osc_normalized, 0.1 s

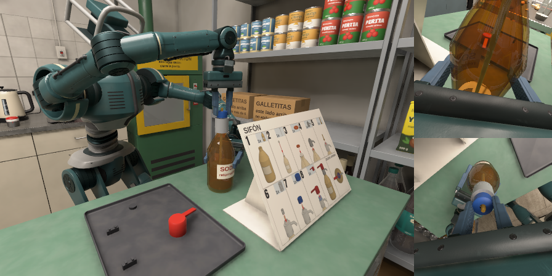R 532 -6 269, 0 1 -100, -70 -72 -1, 32. L 532 -12 98, 4 -97 -25, -100 -4 -1, 92. Base. Camera 783 -618 382, -43 86 -29, 89 45 1

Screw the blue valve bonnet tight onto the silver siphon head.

[0.000, 0.000, 0.000, 0.001, 0.000, -0.327, 0.98, 0.000, 0.000, 0.000, 0.000, 0.000, 0.000, -0.50, 0.000, 0.000, 0.000]
